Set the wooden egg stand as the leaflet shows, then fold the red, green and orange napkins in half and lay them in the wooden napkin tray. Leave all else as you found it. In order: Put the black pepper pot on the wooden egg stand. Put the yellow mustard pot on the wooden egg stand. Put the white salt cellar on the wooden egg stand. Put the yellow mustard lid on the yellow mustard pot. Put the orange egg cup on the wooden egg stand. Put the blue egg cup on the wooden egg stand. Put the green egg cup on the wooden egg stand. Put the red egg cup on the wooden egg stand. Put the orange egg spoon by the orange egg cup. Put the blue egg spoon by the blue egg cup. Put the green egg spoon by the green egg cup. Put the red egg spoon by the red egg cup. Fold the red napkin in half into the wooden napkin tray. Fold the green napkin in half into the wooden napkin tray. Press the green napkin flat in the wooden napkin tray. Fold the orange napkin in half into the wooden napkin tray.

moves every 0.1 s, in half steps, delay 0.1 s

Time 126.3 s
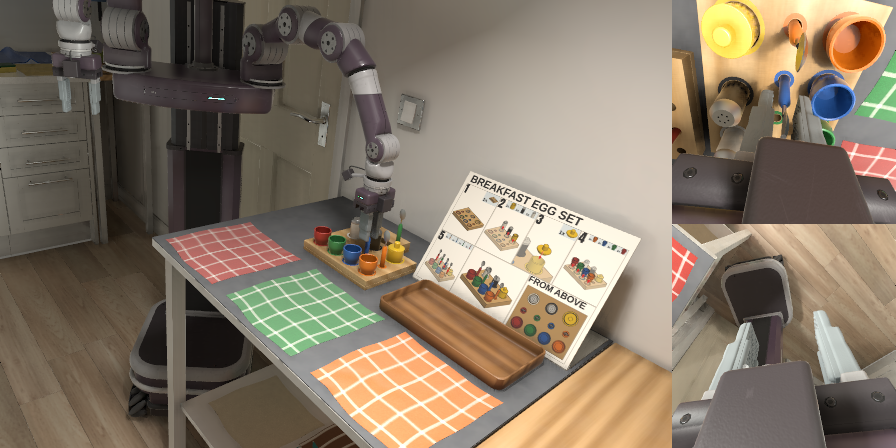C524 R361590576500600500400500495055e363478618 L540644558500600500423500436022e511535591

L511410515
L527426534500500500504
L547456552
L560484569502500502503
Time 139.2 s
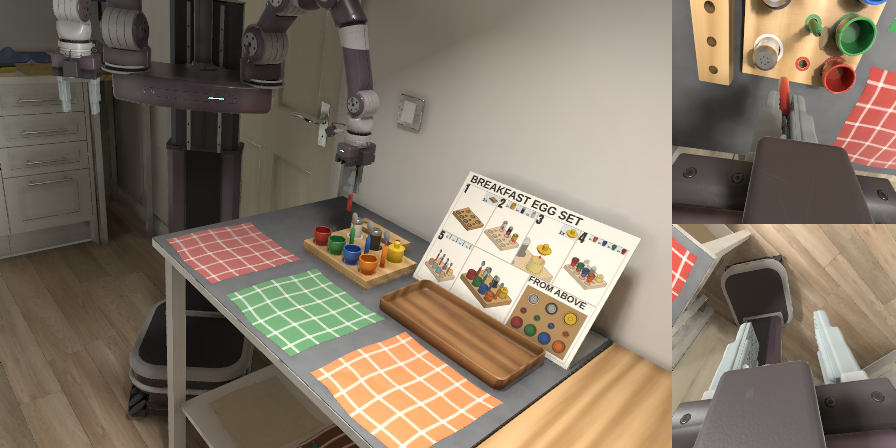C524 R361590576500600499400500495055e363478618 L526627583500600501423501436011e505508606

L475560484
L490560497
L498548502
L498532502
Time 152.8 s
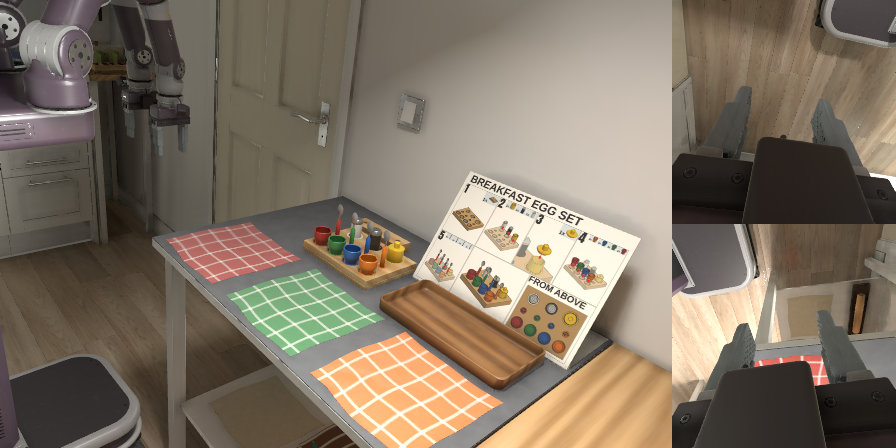C524 R401624622500600500573500569061e390507590 L371624653500600500427500432060e350503636

hold
hold
hold
hold
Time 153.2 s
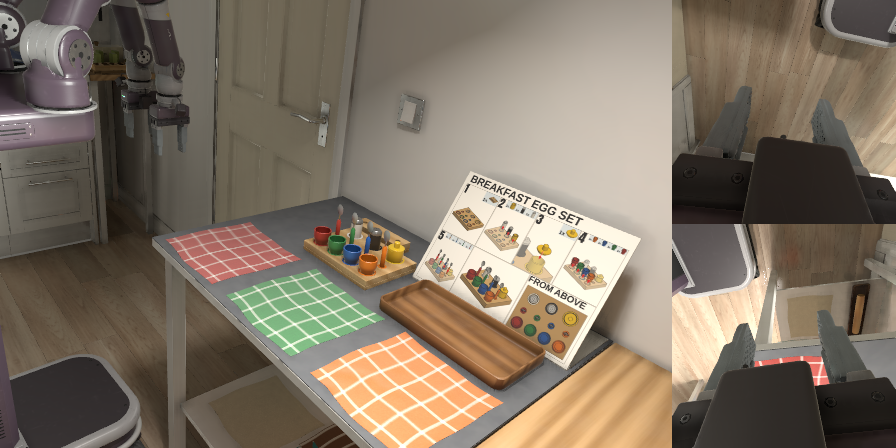C524 R400624622500600500573500569061e390507590 L371624653500600500427500432060e350503636

B500498500
B500492500
B500483499
B500473498
B500463497
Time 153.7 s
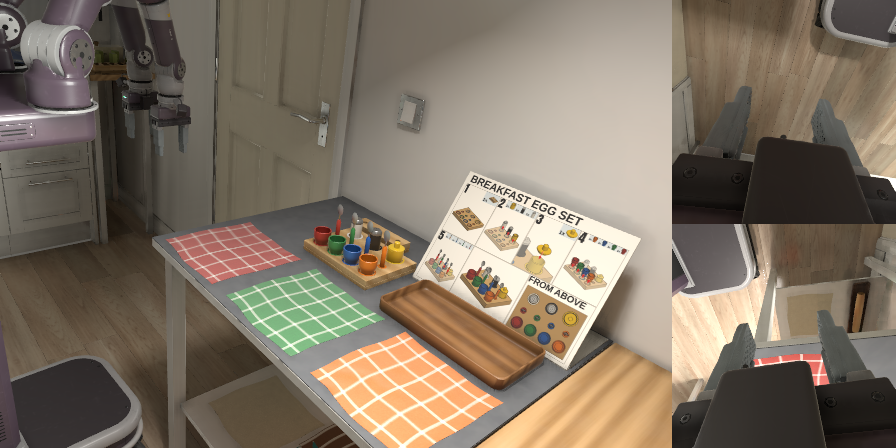C524 R402624620501600500573500569061e392507587 L373624652500600499427500432060e353503634

B500454496
B500446496
B501440496
B501435496
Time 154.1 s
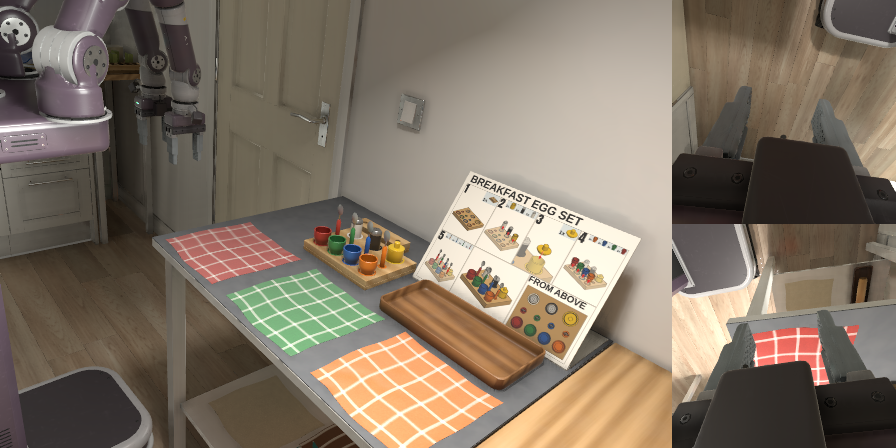C524 R416624605500600500573500568061e406507573 L388624636500600500426500432060e366503619

B500433495
B500431495
B500431495
B500434495
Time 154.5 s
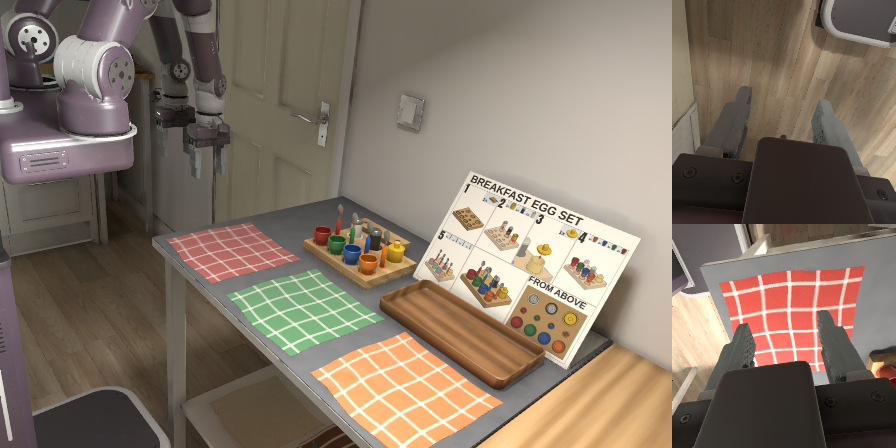C524 R437624583500600500574500567061e426507551 L408624615500600500425500433060e387503598

B500436495
B501442496
B500448496
B500457497
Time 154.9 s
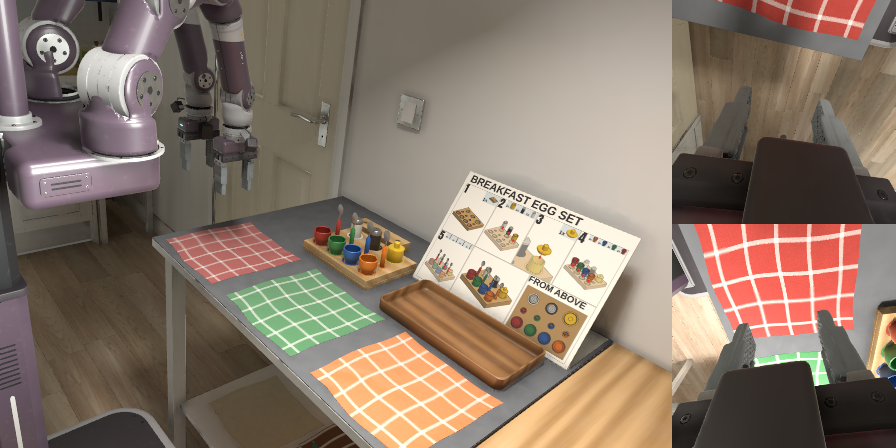C524 R456624561500600500575500566061e444507530 L428624593500600500424500434060e406503577

B500465498
B500475498
B500485499
hold
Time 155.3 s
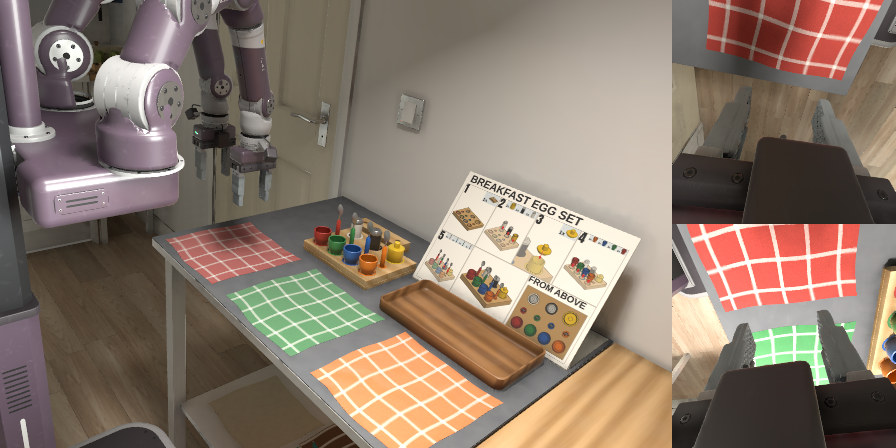C524 R467624549500600500576500565061e455507517 L439624581500600500424500435060e417503565

hold
hold
hold
hold
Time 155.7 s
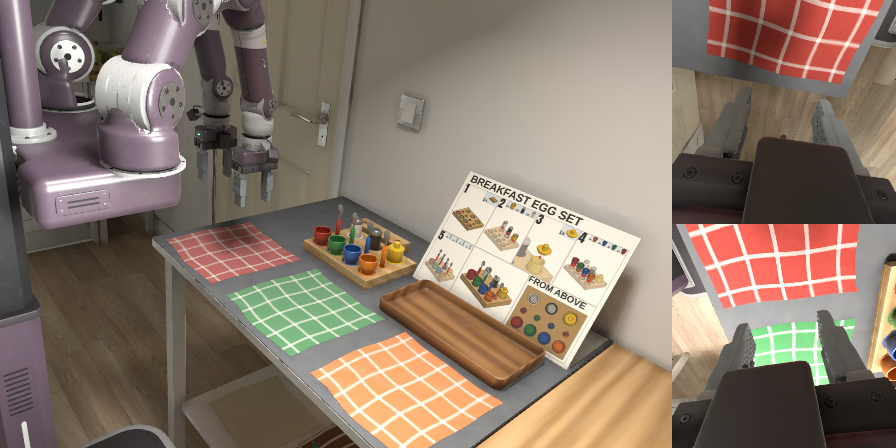C524 R467624548500600500576500565061e456507516 L440624581500600500424500435060e418503564

hold
R500504498 L500504498
R498516498e500520500 L498516498e500520500
R498532498e500536498 L498532498e500536500
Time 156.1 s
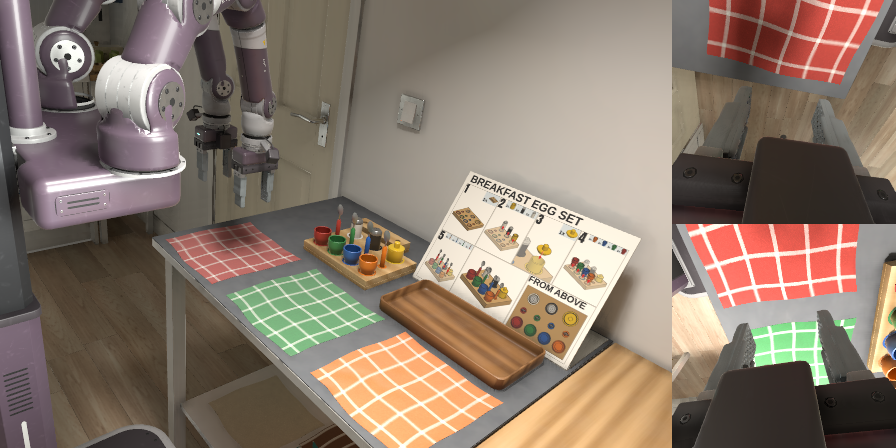C524 R468625548500600500576500565061e456507517 L440625580500600500424500435060e418504565

R500544498e502546502 L500544498e502546500
R500550498e503550506 L500550498e504550504
R500548498e502548504 L500548498e504548504
R500542498e500544500 L500542498e500544502
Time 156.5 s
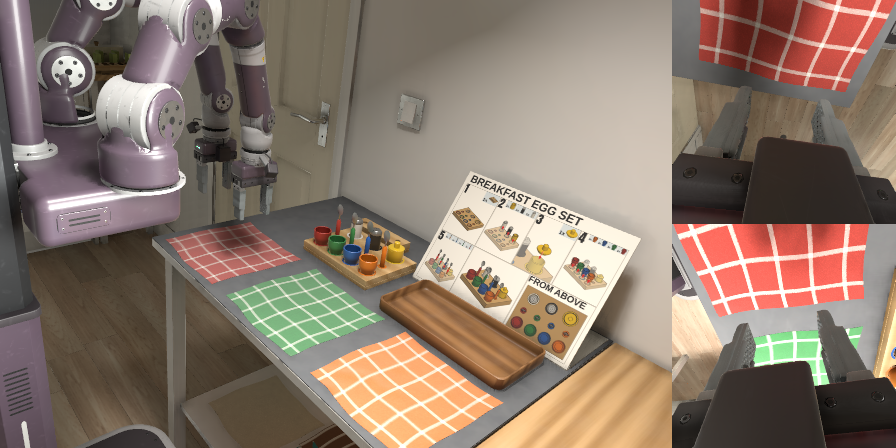C524 R467634548500600500576500565061e456516517 L440634580500600500424500435060e419513565

R498542498e500544500 L498540498e500544500
R498540496e500544500 L498540498e500544500
R500538498e500542500 L500538498e500542500
R500536498e500540498 L500536498e498540498
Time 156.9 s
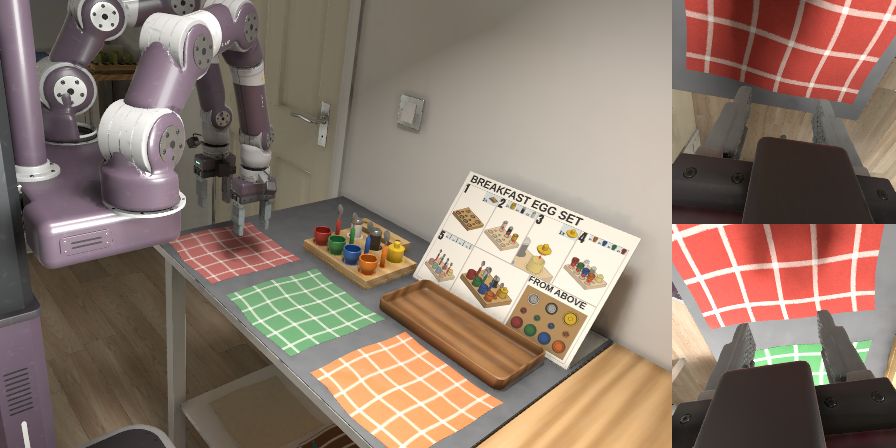C524 R467643548500600500576500565061e456526517 L440644580500600500424500435060e419522565

R500526498e500532496 L500526498e496532496
R498510498
L498500498
hold
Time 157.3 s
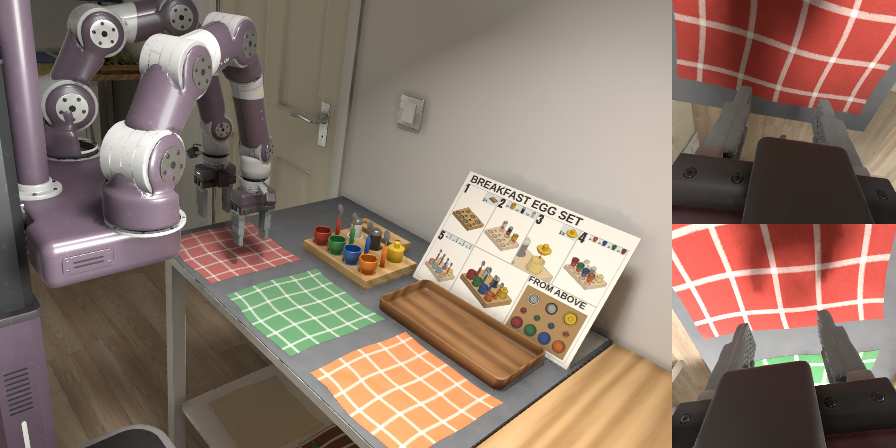C524 R467649548500600500576500565061e456532516 L440649580500600500424500435060e418528564

hold
hold
R500520498 L502520498
R500540498500502500500 L504540498
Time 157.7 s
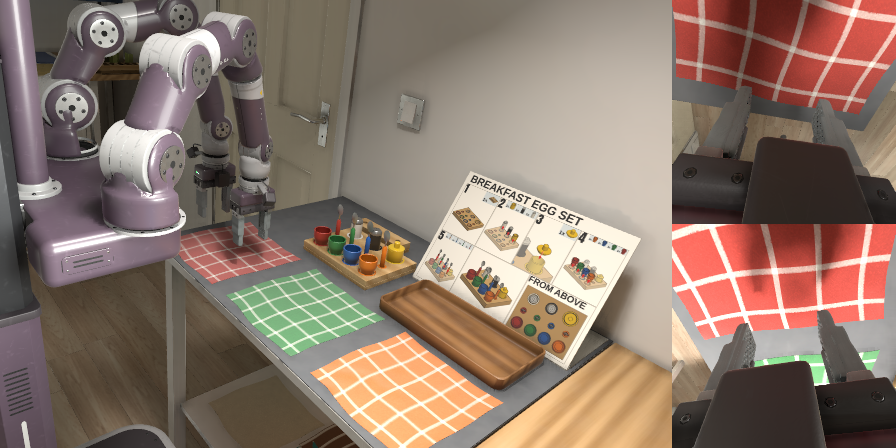C524 R467649548500600500576500565061e456532516 L440649581500600500424500435060e418528565

R500550500 L504550498500502500500
R500548500 L504546498
R498540498502502500500 L504538498
R498530498 L502528498
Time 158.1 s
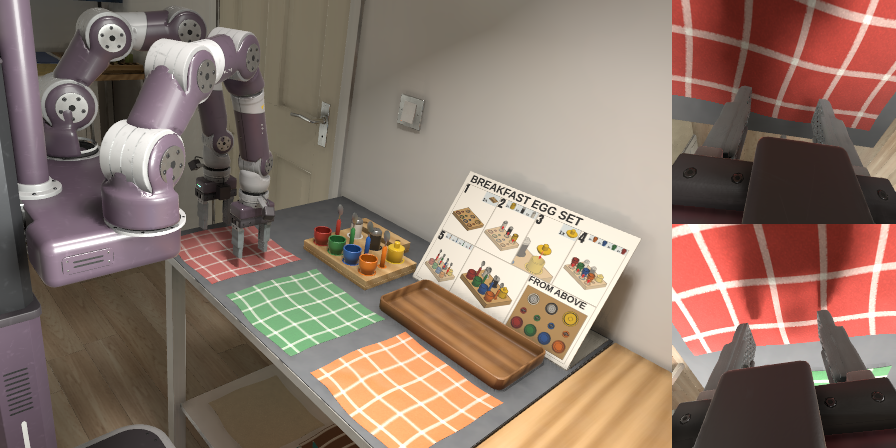C524 R468659549500600499576500565061e457540520 L441659581499600499423499436060e422536567

R498514498 L500514498502500498500
hold
R500500498500500500500
R500500498
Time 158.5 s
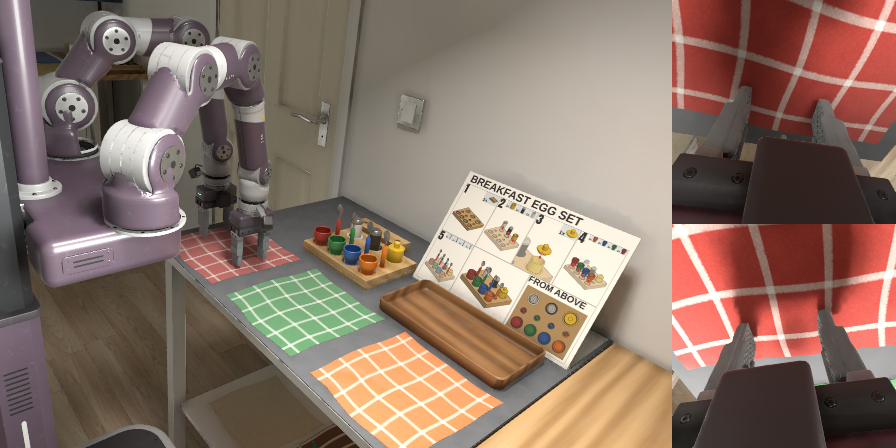C524 R467663549500600500577500564061e458543522 L441663580500600500423500436060e424540568

L500500498
R498500498 L500502498
R498502498 L500502498
R500504498 L498502498
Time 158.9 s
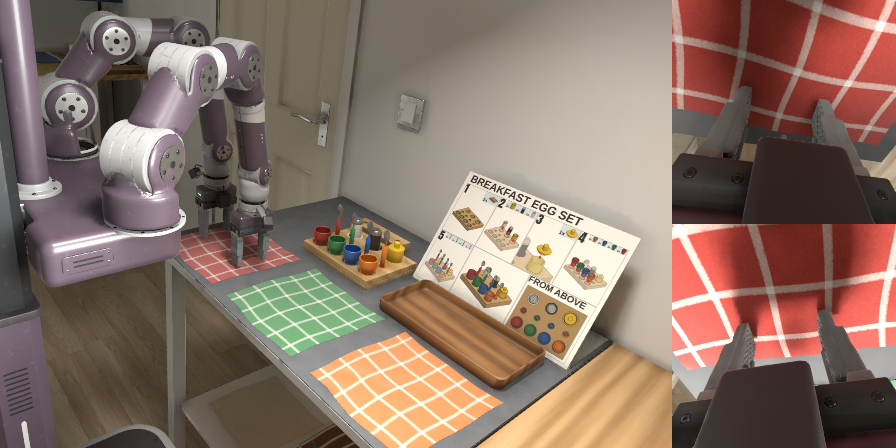C524 R467663549500600500577500564061e458543522 L441663580500600500423500436060e424540568

R500504498 L498504498
R500504498 L500504498
R500504498 L500504500
R500504498
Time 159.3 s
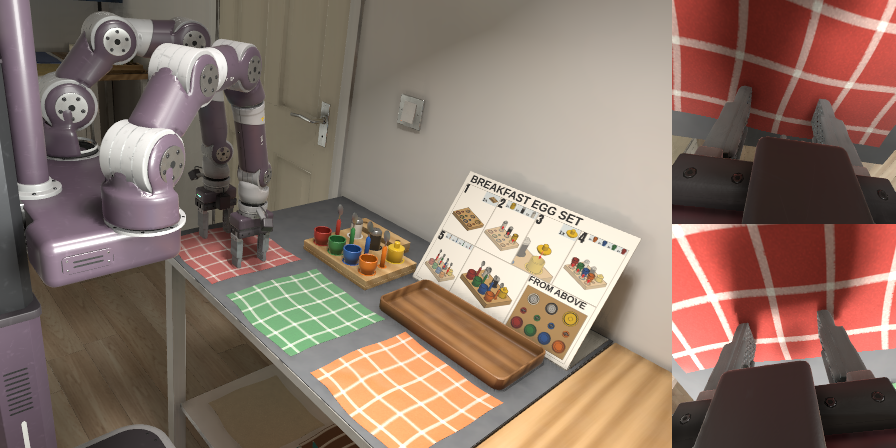C524 R467665549500600500577500564061e458544522 L441664580500600500423500436060e424541568

R498504498 L498502498
R498504498 L500504498
R500504498500500500497 L500504498
L500504498
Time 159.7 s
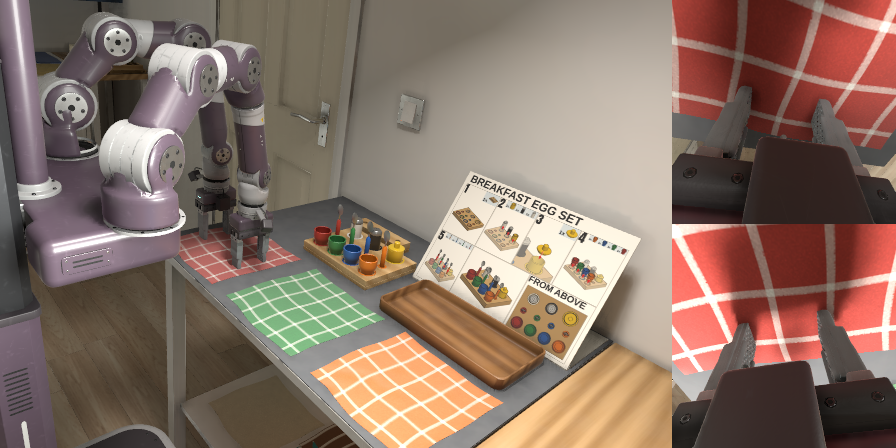C524 R467665549500600500577499564061e458545522 L441665580500600500423500436060e424542568

R498504498498500502494 L500504498500500500493
hold
R498504496500500500500
L500504498500502500504
